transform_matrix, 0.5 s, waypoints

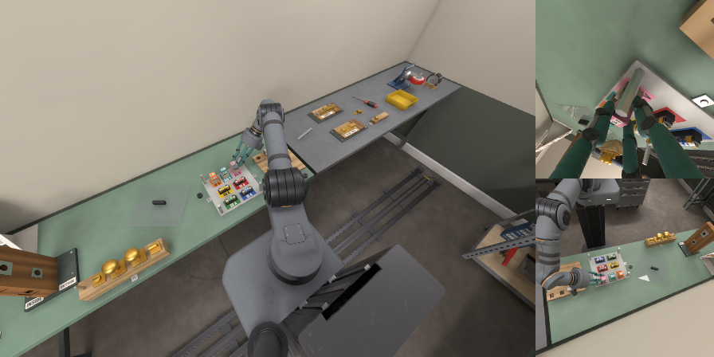R 626 -88 53, -1 66 -75, -21 -74 -64, 33. Base. Camera -2 129 842, 47 -32 -82, -56 -83 0
matrix: 0.979 -0.205 -0.014 0.626 -0.146 -0.741 0.656 -0.088 -0.145 -0.640 -0.755 0.053; gripper: 0.033
base: 0.000 0.000 0.000

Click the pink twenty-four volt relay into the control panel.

matrix: 0.979 -0.205 -0.014 0.626 -0.147 -0.742 0.654 -0.087 -0.144 -0.638 -0.756 0.037; gripper: 0.000
